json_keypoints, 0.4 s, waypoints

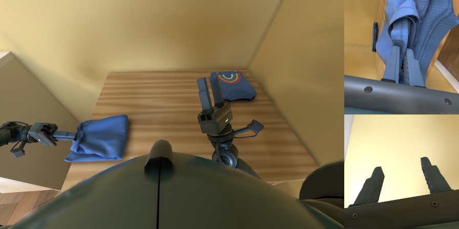R 367 -117 1058, 68 22 70, 62 -68 -39, 59. L 391 386 787, 0 -97 -25, 1 25 -97, 9. Base. Head -4 52. Camera 104 -5 1267, 61 -4 -79, -7 -100 0
{"right": {"points": [285.4, -143.0, 973.9, 342.3, -89.6, 1073.3, 391.7, -143.4, 1042.2]}, "left": {"points": [391.9, 501.6, 816.9, 391.6, 389.1, 772.9, 391.2, 381.9, 800.6]}, "base": [0.0, 0.0, 0.000], "head": [-0.069, 0.907]}

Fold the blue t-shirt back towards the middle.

{"right": {"points": [285.9, -142.5, 974.2, 342.8, -89.1, 1073.6, 392.2, -142.9, 1042.5]}, "left": {"points": [392.8, 509.8, 825.3, 392.6, 400.3, 770.4, 392.0, 387.6, 817.7]}, "head": [-0.070, 0.907]}
